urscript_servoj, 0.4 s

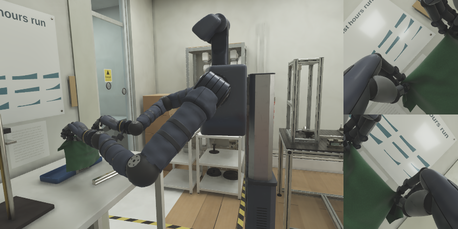R joints 75 16 -103 91 -24 -82 93, 675 -2 193, 86 -15 -50, 52 19 83, 0, tips 19 49 121, 22 59 127, 5 39 119, -12 50 119, -28 49 109. L joints 37 37 -46 95 -35 -20 70, 701 151 193, 85 -14 -50, -43 35 -83, 0, tips 21 -43 123, 23 -55 127, 5 -42 123, -12 -46 120, -28 -49 109. Torso joints 787. Base. Camera 1 976 421, 26 -95 -14, -97 -26 -4
servoj([1.3078, 0.2740, -1.7972, 1.5941, -0.4246, -1.4280, 1.6300]) # right
rq_move(255) # right
set_thumb([0.019, 0.049, 0.121]) # right
set_index([0.022, 0.059, 0.127]) # right
set_middle([0.005, 0.039, 0.119]) # right
set_ring([-0.012, 0.050, 0.119]) # right
set_little([-0.028, 0.049, 0.109]) # right
servoj([0.6496, 0.6508, -0.8036, 1.6647, -0.6180, -0.3489, 1.2248]) # left
rq_move(255) # left
set_thumb([0.021, -0.043, 0.123]) # left
set_index([0.023, -0.055, 0.127]) # left
set_middle([0.005, -0.042, 0.123]) # left
set_ring([-0.012, -0.046, 0.120]) # left
set_little([-0.028, -0.049, 0.109]) # left
set_torso([0.787])
set_base([0.000, 0.000, 0.0000])

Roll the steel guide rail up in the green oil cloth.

servoj([1.3115, 0.2852, -1.7414, 1.7308, -0.3011, -1.5199, 1.5439]) # right
set_thumb([0.021, 0.078, 0.102]) # right
set_index([0.019, 0.030, 0.114]) # right
servoj([0.7616, 0.8163, -0.9682, 1.8227, -0.3411, -0.4678, 1.1492]) # left
set_thumb([0.018, -0.060, 0.116]) # left
set_index([0.019, -0.038, 0.120]) # left
set_base([0.000, 0.000, -0.0002])
